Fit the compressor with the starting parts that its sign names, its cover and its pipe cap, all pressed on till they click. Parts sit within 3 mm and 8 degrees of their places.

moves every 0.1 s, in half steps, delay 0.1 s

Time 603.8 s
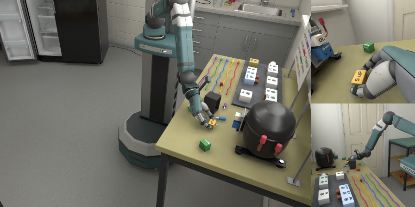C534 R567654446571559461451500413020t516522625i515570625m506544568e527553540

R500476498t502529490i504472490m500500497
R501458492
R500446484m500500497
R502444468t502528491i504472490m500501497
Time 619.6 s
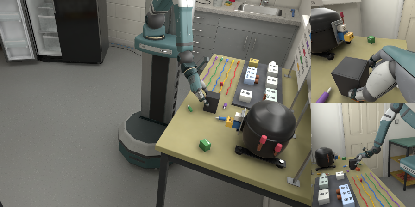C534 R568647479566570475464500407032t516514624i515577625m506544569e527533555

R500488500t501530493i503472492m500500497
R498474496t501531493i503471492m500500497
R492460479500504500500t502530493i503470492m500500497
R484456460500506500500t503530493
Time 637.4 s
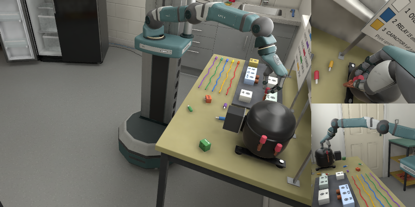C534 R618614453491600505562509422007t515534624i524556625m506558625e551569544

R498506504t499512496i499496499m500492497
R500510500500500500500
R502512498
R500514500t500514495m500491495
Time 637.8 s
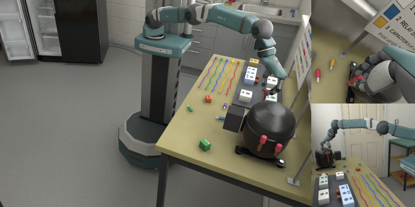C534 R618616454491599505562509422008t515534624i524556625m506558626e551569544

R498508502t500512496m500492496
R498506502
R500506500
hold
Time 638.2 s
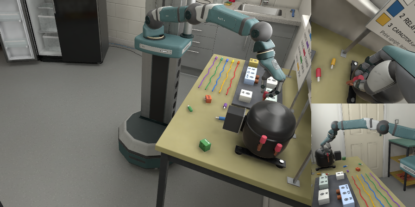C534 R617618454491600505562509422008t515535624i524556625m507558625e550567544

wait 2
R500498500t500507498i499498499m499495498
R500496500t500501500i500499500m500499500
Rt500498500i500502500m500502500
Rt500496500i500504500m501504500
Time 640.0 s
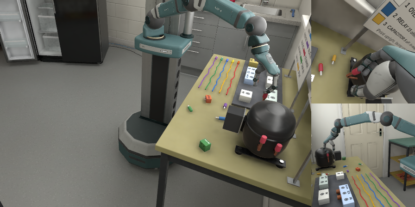C534 R612614457492600504561509421035t515522624i524571625m506572625e546553549

R498520500
R498524500i499501501
R498530500
R496534500
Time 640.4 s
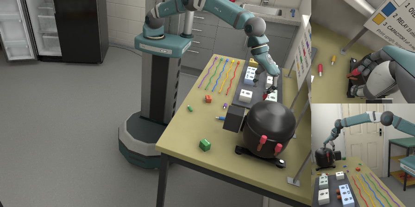C534 R613614457493600503561507421034t515522624i524570624m506572625e546553549

R494538499i500503502
R494544501i501504502
Ri501506502
R492542501
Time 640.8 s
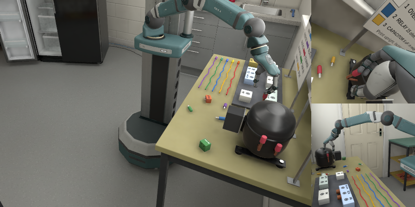C534 R613614457494600502561505421033t515522624i523568624m506572625e546553549

R492534499i502507503
R492524499i502508503
R492510499
R492496501t500501500i502509502
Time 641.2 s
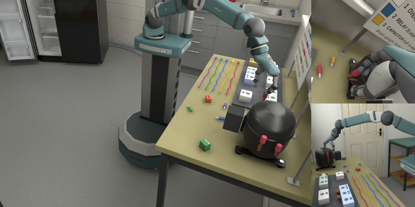C534 R613614457493600503561506421034t515522624i523569626m506572625e546553549

R491478507
R486456515
R479432522i499497499
R477418528i499495498
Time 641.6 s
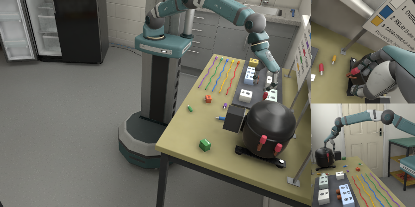C534 R611607460492600504561508421037t515522624i525577627m506572625e544547552

R477414530
R479416530
R481430524i500499500
R486452519
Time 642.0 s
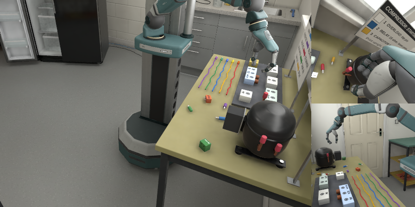C534 R606590466492600504561508421034t515522624i524572625m506571625e540537558

R493476509
hold
hold
R500500500
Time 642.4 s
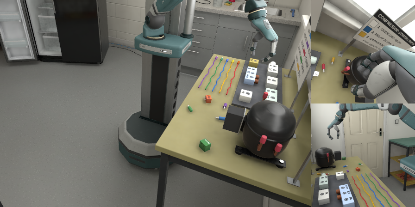C534 R605585467491600504561509421034t515522624i524571625m506572625e539536559

hold
hold
hold
hold
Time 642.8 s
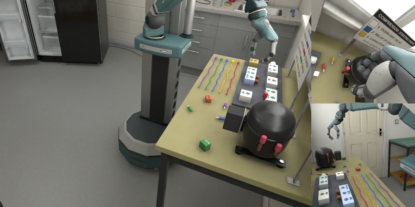C534 R605585467491600505561509421034t515522624i524571625m506572625e539536559

hold
hold
hold
hold
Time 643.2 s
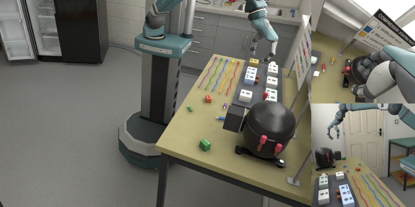C534 R605585467491600505561509421034t515522624i524571625m506572625e539536559

done
